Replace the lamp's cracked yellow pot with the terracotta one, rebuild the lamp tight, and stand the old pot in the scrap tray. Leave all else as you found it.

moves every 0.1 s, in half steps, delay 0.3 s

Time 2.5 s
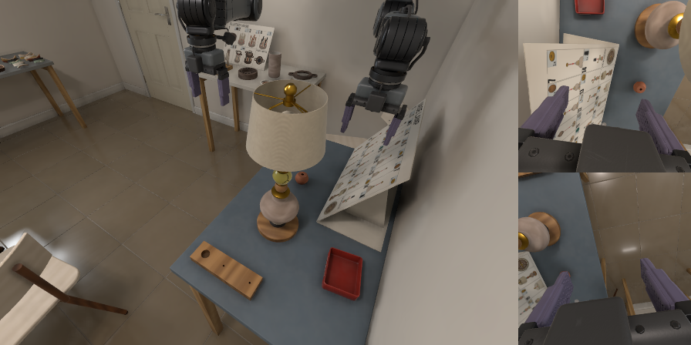C543 R466575407500600500415500553094e491529494 L568583372500600500415500553094e602535456

hold
B500497503
B499488511
B498476522
B498464533
B498454542
B498447549
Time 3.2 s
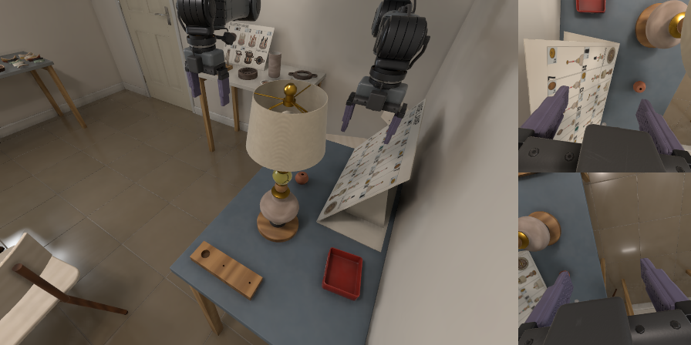C543 R465575407500600500413500549094e487529495 L568583377500600500413500549094e599535460

B498441555
B499437559
B499436560
B498437558
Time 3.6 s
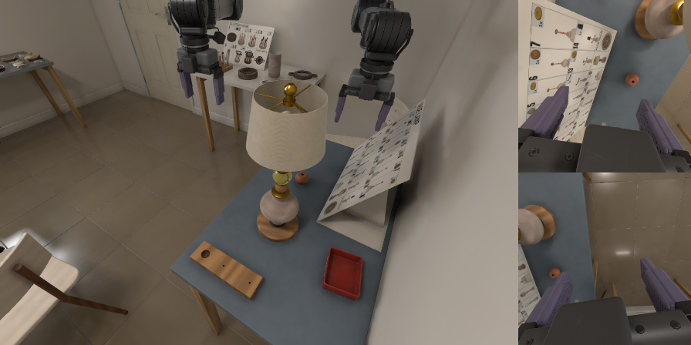C543 R460575408500600500407500537094e469529497 L567583391500600500407500537094e585535480

B498441555
B499447550
B499454543
B498464534
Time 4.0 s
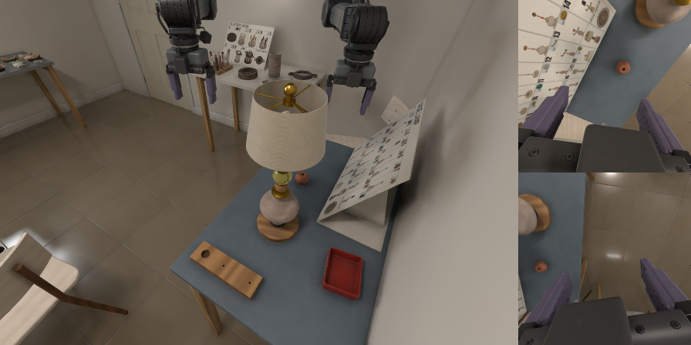C543 R454575407500600500402500520094e446529496 L562583410500600500402500520094e564535500

B498474524
B499486513
hold
hold
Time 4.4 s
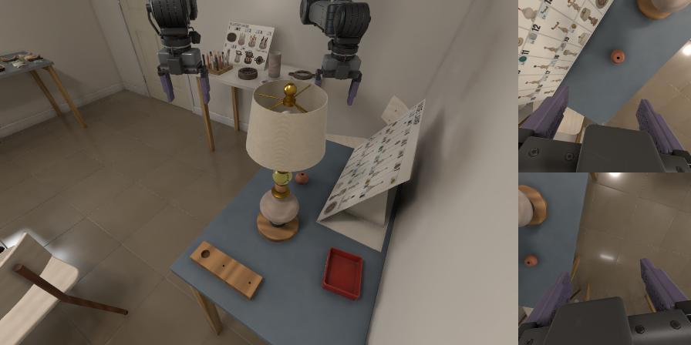C543 R451575405500600500400500509094e433529494 L557583420500600500400500509094e550535510

hold
hold
hold
hold
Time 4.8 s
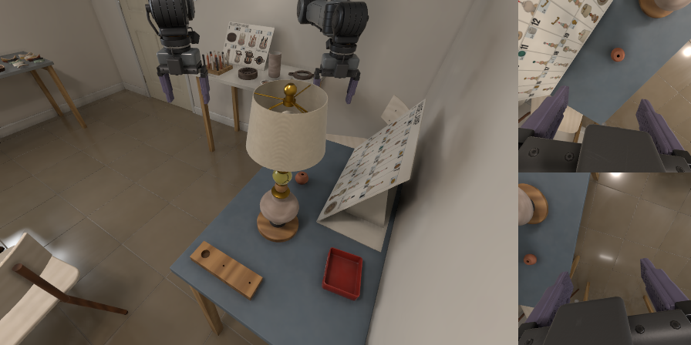C543 R451575405500600500400500508094e433529493 L557583421500600500400500508094e550535511

R526486489492494500466
R553470477482488501500
R573456469476482501500
R583446465472480500500
R590440463469480497500
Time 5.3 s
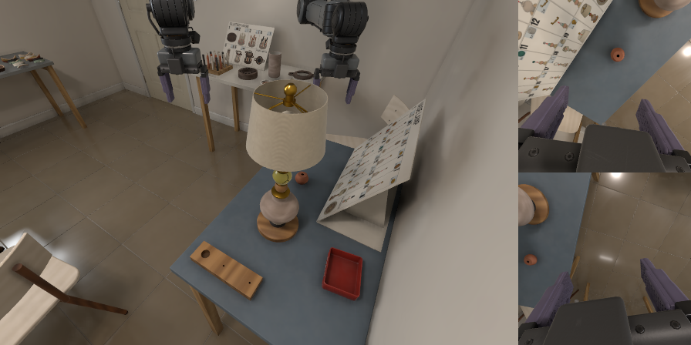C543 R455573403500600495400500505094e433529493 L557583421500600500400500508094e549535511

R590438466470482495500
R588438467469482494500
R590436466468484492500
R590440463468486492500
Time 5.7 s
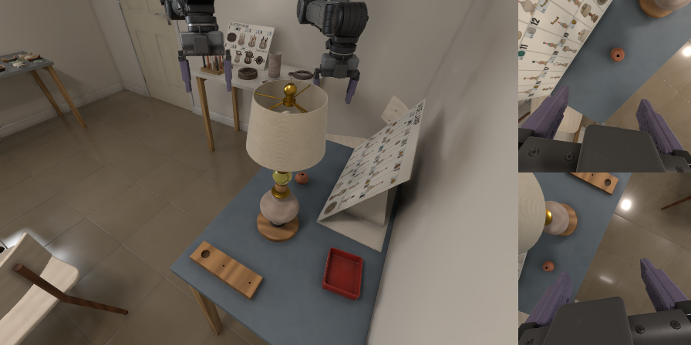C543 R473561396503597474400500491094e434528489 L557583421500600500400500508094e549535511

R591444459466486494500
R591450456466490494500
R591458453466492491500
R578468457470492492500
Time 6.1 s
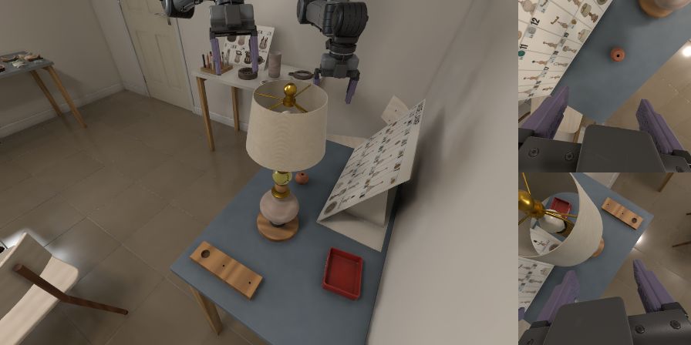C543 R493548388511587452402501479061e434524482 L557583421500600500400500508094e549535511

R557478467477494494500
R529488481
hold
R500500500
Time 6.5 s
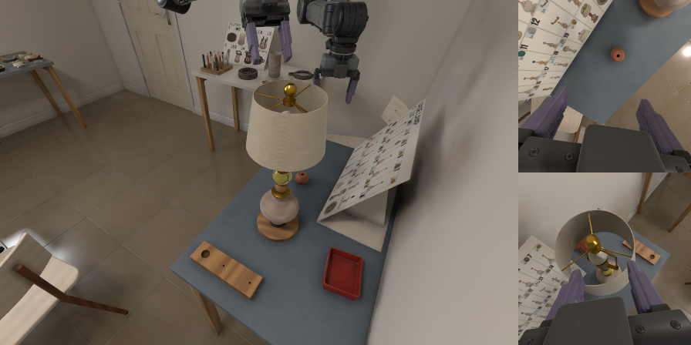C543 R511539379519573434404500472060e435518473 L557583421500600500400500508094e549535511

hold
R500502497
R504514487499500499500
R507524476
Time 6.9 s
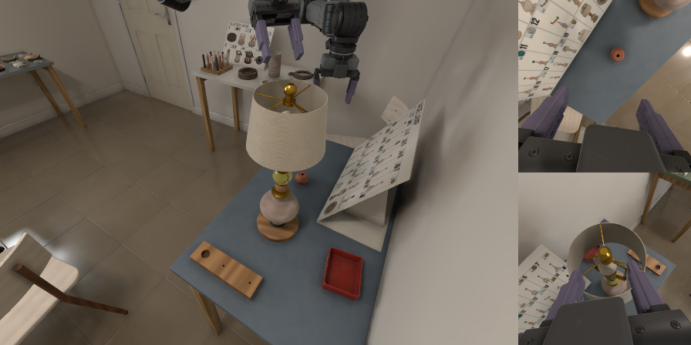C543 R514538377520571432404500472060e436518472 L557583421500600500400500508094e549535511

R508530470
R509530469
R510532468
R510532468
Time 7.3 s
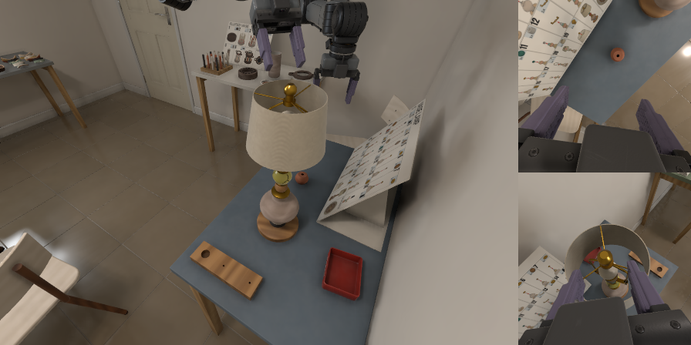C543 R515543373520571432404500472060e438516471 L557583421500600500400500508094e549535511

R506530472
R506524477
R504514487
hold
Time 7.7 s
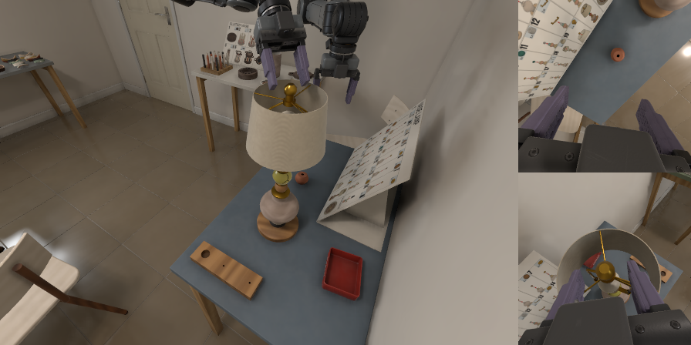C543 R517550366520571432404500472060e443513468 L557583421500600500400500508094e549535511

hold
hold
R500500500500500500460
R500500500500500500460
R500500500500500500460
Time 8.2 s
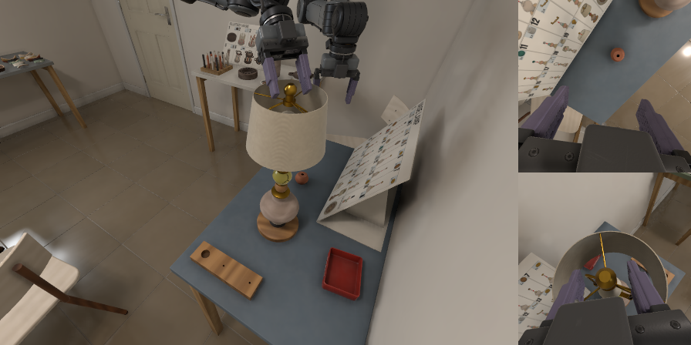C543 R518552364520570432404500472060e444512468 L557583421500600500400500508094e549535511

R500500500500500500462
hold
hold
hold
hold
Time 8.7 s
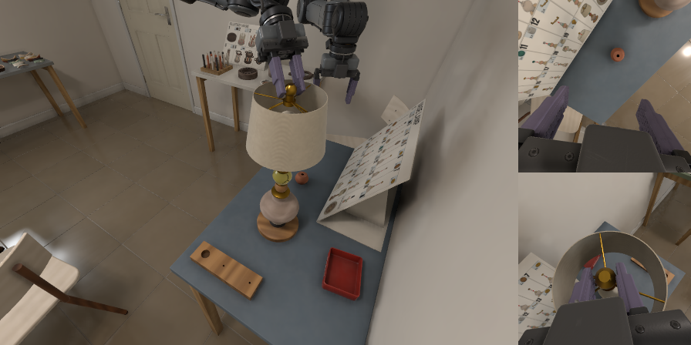C543 R518552364520570432404500472026e444512468 L557583421500600500400500508094e549535511

hold
hold
R500472500 L497498483500526497470
R500440500 L493494465502556493500
R500416497 L491488448500578489500
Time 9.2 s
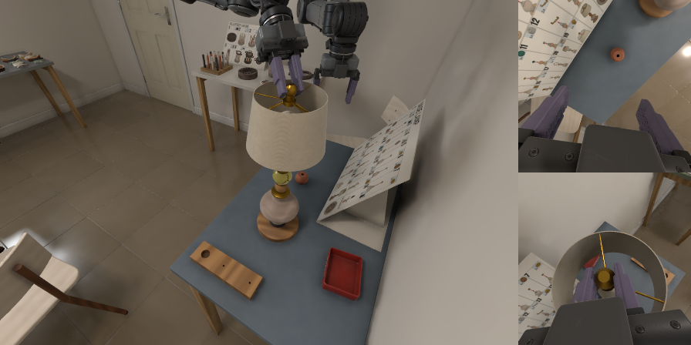C543 R518552364520570432404501472026e444512468 L557583421500600500400500508094e549535511

R499410499 L491488442499592487500
R500410500 L488486439496596487500
R496412496499502501500 L484482438493596490500
R478426483499504501500 L481478440493598493500
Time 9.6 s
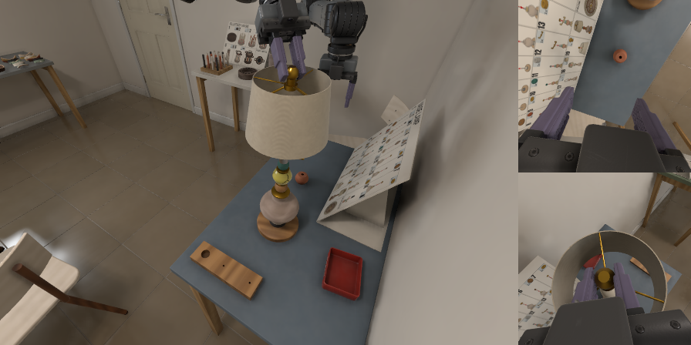C543 R517538364520571432404500472026e444511466 L556582412506600499415506552067e553534501

R455442468499506499500 L475474440492598494500
R430462456499508499500 L470470443490598496500
R410480451499510501500 L466466444492600497500
R400494452499512501500 L461462446494600500500
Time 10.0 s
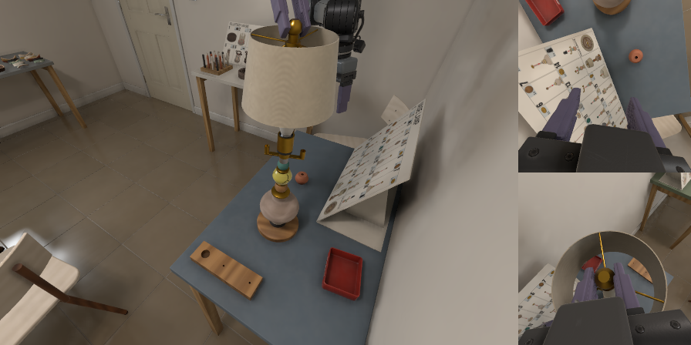C543 R514521362519571432404500474026e444507463 L552577399509599488474514596064e553532492

R399500456497510500500 L457456450496600501500
R396504459499510499500 L451452453499602501500
R394506463500510500500 L446452455501602501500
R394504466499510501500 L440452458504600499500
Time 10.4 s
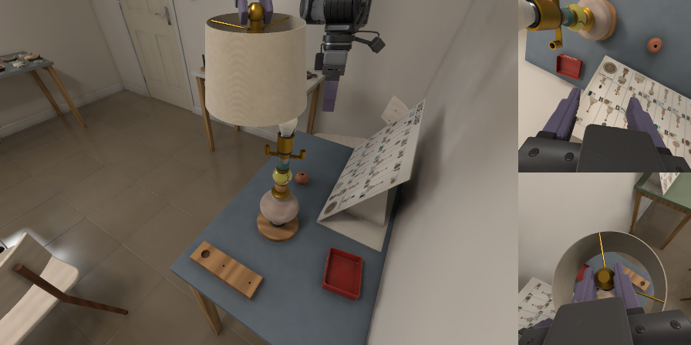C543 R494517351513570430402500481026e437507461 L544569386497598480548519586064e543528480

R393506467499510501500e458500497 L436456459504598493500
R396504464499510501500 L431472458507592485500
R402502462497508500500 L431490458507582479500
R419500465 L448508464506560477500
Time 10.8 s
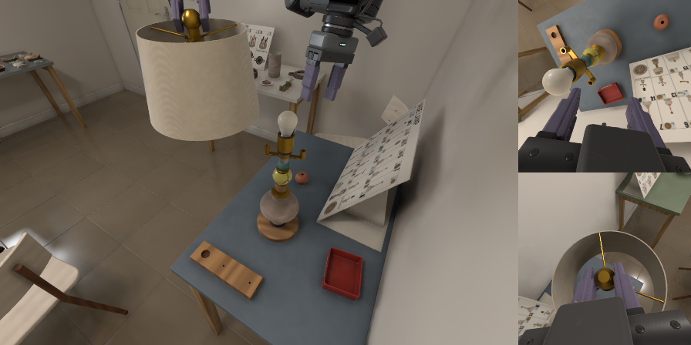C543 R471518343508569428401499488026e429508461 L531559377484598489594518528064e532515461

R440502472500504500500 L465524473503540480500
R468500484 L485522484500518489500
L497510494499504496500
hold
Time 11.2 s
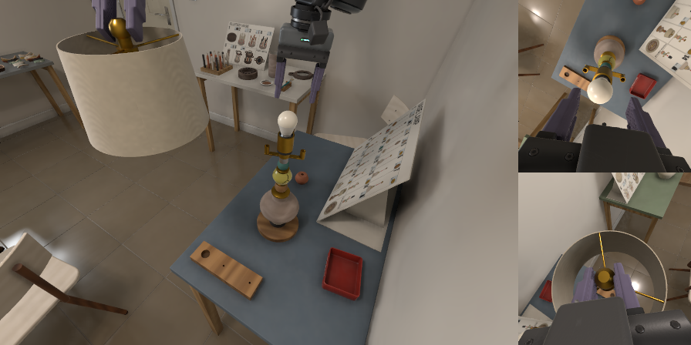C543 R451519335504569427400499493026e424506458 L518558368497600500596503474064e539502446

hold
hold
hold
L500516500
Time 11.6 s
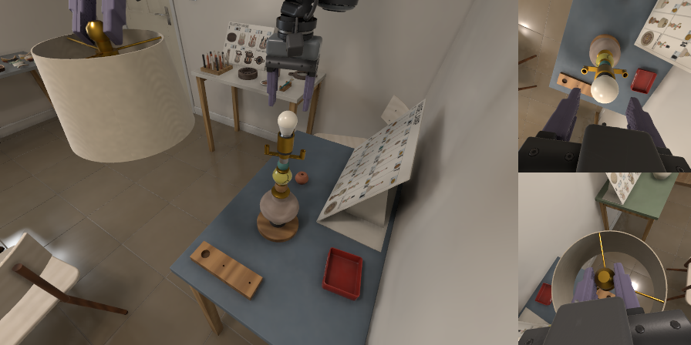C543 R448519334503569428400499494026e424505458 L517560367500600500595500469064e540501445

L501534499
L500542500
L500542500
L500540500
L500532500
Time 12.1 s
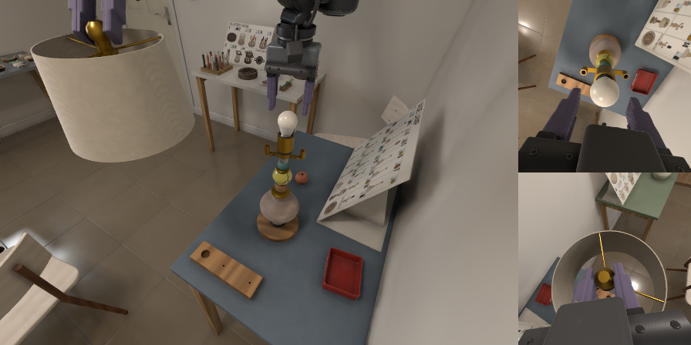C543 R448519334503569428400499494026e424505458 L517565367500600500595500469064e543501445

L500516497
hold
hold
L500500500
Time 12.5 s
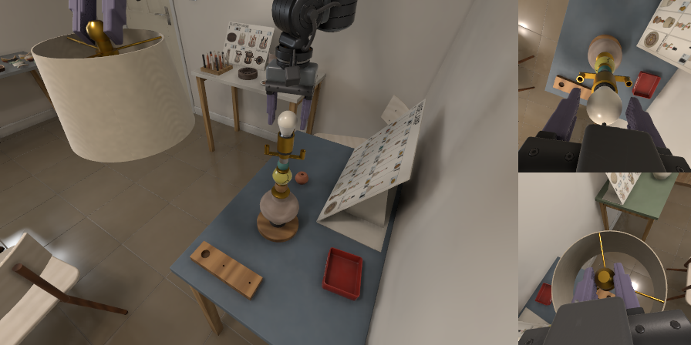C543 R448519334504569428400499494026e424505458 L517573367500600500595500469064e544501445

L500500500501500501474
L500500500
hold
hold
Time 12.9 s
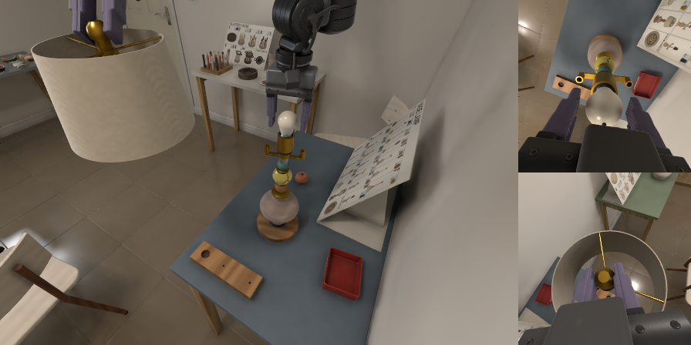C543 R448519334504569428400499494026e424505458 L517573367500600500595500469064e544501444

hold
hold
hold
hold
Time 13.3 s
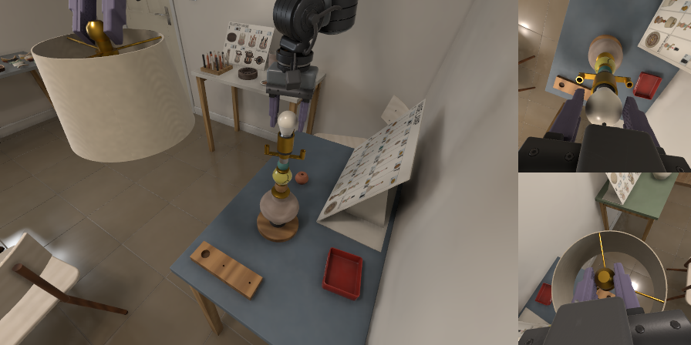C543 R448519334504569428400499494026e424505458 L517573367500600500595500469044e544501444

L500500500500494500492
L500500500500470500500
L500500500500442500500e491524520
L500500500500416500500
L500500500500396500500
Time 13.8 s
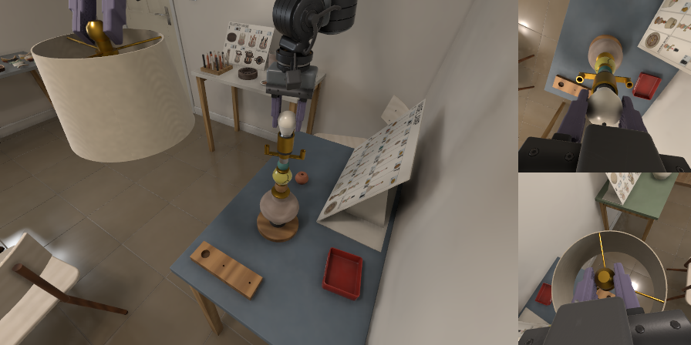C543 R448519334504569428400499494026e424505458 L517573367500600500598500478043e544502445

R500498500 L500500500500388500500
L500500500500390500500
L500500500500390500500
L500500500500388500500
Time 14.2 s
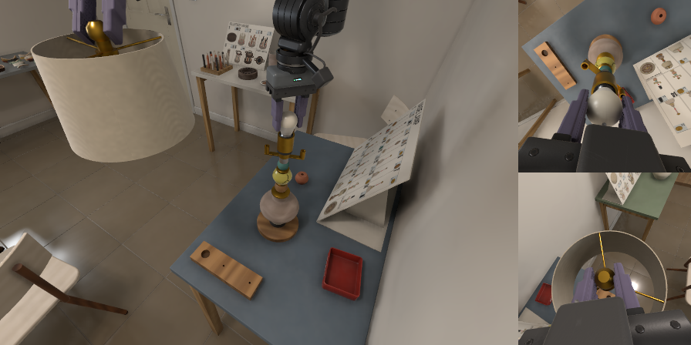C543 R448519334504569428400499494026e424505458 L517573367500600500587500549043e541508451

L500500500500388500500
L500500500501390501500
L500500500501390501500
L500500500500390500500
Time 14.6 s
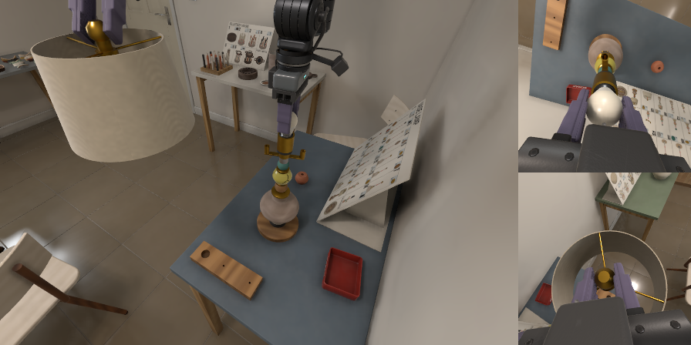C543 R448519334504569428400499494026e424505458 L517573367500600500520500598043e538511454

L500500500500390500500
L500500500501390501500
L499500499501388501500e478484488
L499500499500388500500
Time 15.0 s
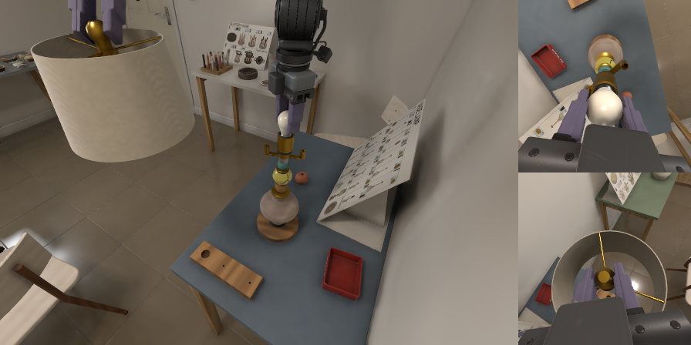C543 R448519334503569428400499494026e424505458 L517573367500600500440500580043e535512455

L500500500500390500500
L500500500501390501500
L501500499501390501500
L499500499500390500500
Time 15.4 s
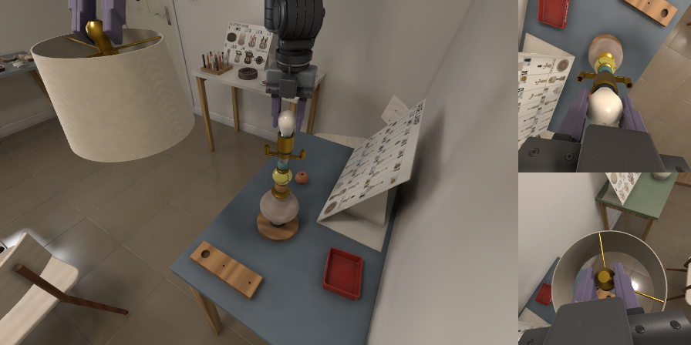C543 R448519334503569428400499494026e424505458 L517573367500600500400500507043e531508453

L501500499500390500500
L501500499499390501500
L501500499500388500500
L501500499500388500500
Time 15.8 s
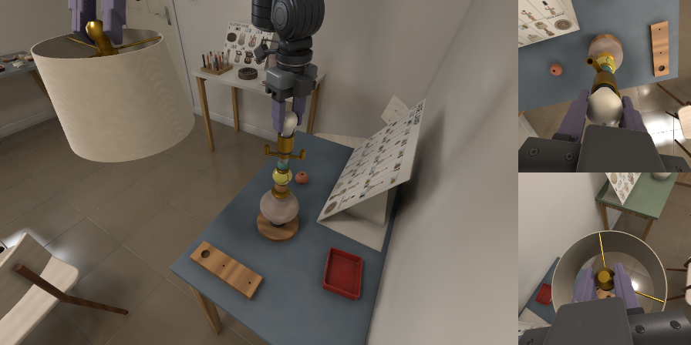C543 R448519334503569428400499494026e424505458 L517572367500600501429500429043e526502449

L501500499500390500500
L501500499500390500500
L501500499500388500500
L501500499500388500500
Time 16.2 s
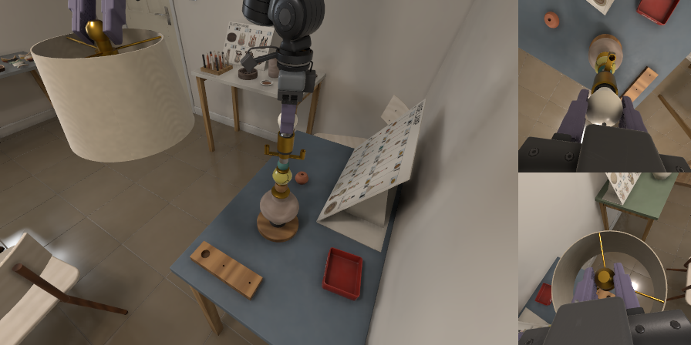C543 R448519334503569428400499494026e424505458 L517572367500600501507501400043e522494445

L501500499500390500500
L500500500500392500500
L500500500500408500500
L500500500500430500500
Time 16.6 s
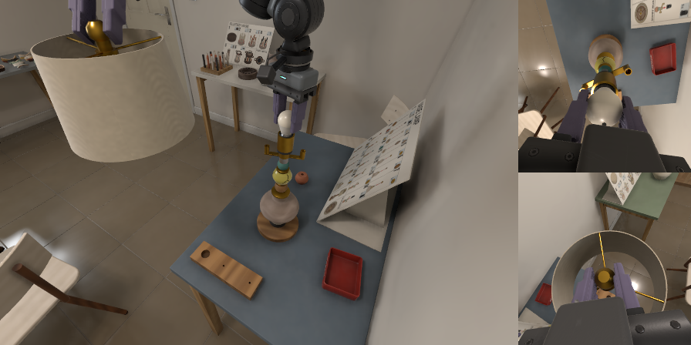C543 R448519334503569428400499494026e424505458 L517572367500600500585501448043e521488442

L500500500500460500500
hold
hold
L500500500500500500510
